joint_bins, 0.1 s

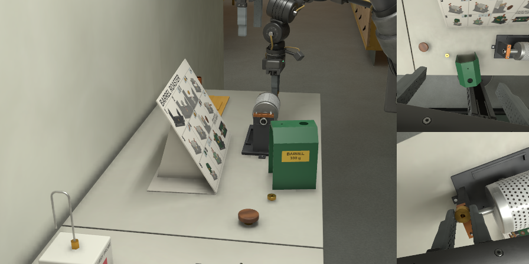R joints 106 14 -109 97 -73 14 167, 522 -111 150, -1 0 -100, -10 99 0, 22. L joints 156 25 -139 95 -78 55 139, 474 305 458, 0 0 -100, 0 -100 0, 110. Torso joints 838. Base. Camera 4 1678 754, 39 -84 -38, -91 -41 -3

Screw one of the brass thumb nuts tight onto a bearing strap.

128 128 128 128 128 128 128 86 128 128 128 128 128 128 128 255 128 128 128 128
